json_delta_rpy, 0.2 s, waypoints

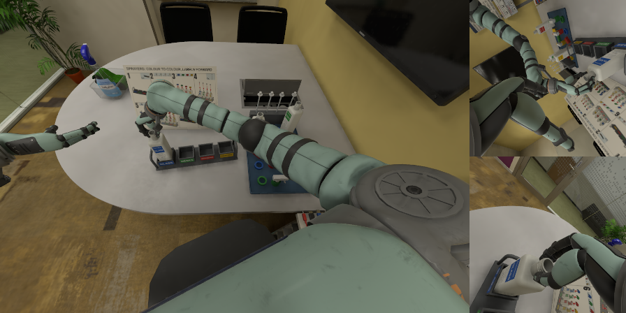R 580 84 188, 0 1 -100, 56 83 1, 18, tips 13 22 104, 20 53 105, 5 53 105. L 516 225 341, 87 -35 -34, 37 93 0, 81, tips 13 10 103, 18 -89 104, 3 -90 105. Base. Head -24 53. Camera 104 -28 649, 49 -25 -84, -40 -92 4

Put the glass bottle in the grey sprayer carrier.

{"right": {"position": {"x": 0.1, "y": -0.2, "z": 0.3}, "rotation": {"roll": -0.1, "pitch": 0.0, "yaw": 0.0}, "grip": 0.24, "thumb": {"thumb_x": 0.1, "thumb_y": -0.4, "thumb_z": -0.1}, "index": {"index_x": 0.2, "index_y": 1.4, "index_z": -0.1}, "middle": {"middle_x": 0.0, "middle_y": 0.7, "middle_z": -0.1}}, "left": {"rotation": {"roll": 0.0, "pitch": -0.1, "yaw": 0.0}, "thumb": {"thumb_x": -0.1, "thumb_y": 0.0, "thumb_z": 0.0}}, "base": {"forward": 0.1, "left": -0.1, "turn_left": 0.0}}
